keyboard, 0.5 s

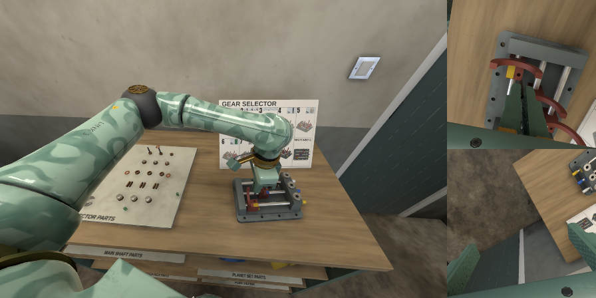R 509 44 210, 0 100 0, -93 0 36, 110. L 103 396 268, -1 100 1, -6 -1 100, 4. Base. Camera 524, 0 66 75, 100 0 0

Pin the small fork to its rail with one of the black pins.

L> d3 f21 s2 x4
